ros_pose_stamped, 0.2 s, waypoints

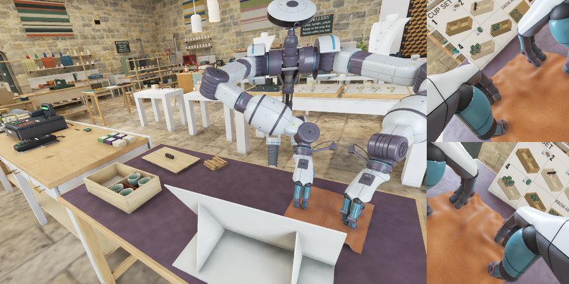R 738 13 861, 2 -1 -100, 96 -28 2, 46, tips 21 25 153, 30 92 155, 6 91 154. L 813 161 861, 2 -1 -100, -79 61 -2, 45, tips 21 -25 153, 30 -91 155, 6 -91 155. Base. Camera 1463 -105 1421, -88 -26 -39, -24 97 -11
right_pose: {position: {x: 0.7383, y: 0.0133, z: 0.8610}, orientation: {x: 0.798, y: 0.602, z: 0.004, w: 0.008}}
right_gripper: {position: 0.0458}
right_thumb: {thumb_x: 0.0206, thumb_y: 0.0251, thumb_z: 0.1529}
right_index: {index_x: 0.0301, index_y: 0.0915, index_z: 0.1546}
right_middle: {middle_x: 0.0057, middle_y: 0.0909, middle_z: 0.1541}
left_pose: {position: {x: 0.8126, y: 0.1606, z: 0.8610}, orientation: {x: -0.439, y: 0.898, z: -0.009, w: 0.005}}
left_gripper: {position: 0.0454}
left_thumb: {thumb_x: 0.0207, thumb_y: -0.0251, thumb_z: 0.1529}
left_index: {index_x: 0.0297, index_y: -0.0911, index_z: 0.1547}
left_middle: {middle_x: 0.0059, middle_y: -0.0908, middle_z: 0.1549}
base: {forward: 0.0000, left: 0.0000, turn_left: 0.000}

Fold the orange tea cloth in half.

right_pose: {position: {x: 0.7391, y: 0.0133, z: 0.8588}, orientation: {x: 0.799, y: 0.602, z: 0.004, w: 0.009}}
right_gripper: {position: 0.0463}
right_thumb: {thumb_x: 0.0210, thumb_y: 0.0245, thumb_z: 0.1532}
right_index: {index_x: 0.0301, index_y: 0.0916, index_z: 0.1546}
right_middle: {middle_x: 0.0057, middle_y: 0.0910, middle_z: 0.1541}
left_pose: {position: {x: 0.8135, y: 0.1604, z: 0.8589}, orientation: {x: -0.439, y: 0.898, z: -0.009, w: 0.004}}
left_gripper: {position: 0.0457}
left_thumb: {thumb_x: 0.0213, thumb_y: -0.0247, thumb_z: 0.1531}
left_index: {index_x: 0.0296, index_y: -0.0908, index_z: 0.1547}
left_middle: {middle_x: 0.0060, middle_y: -0.0909, middle_z: 0.1548}
base: {forward: 0.0001, left: -0.0001, turn_left: 0.000}
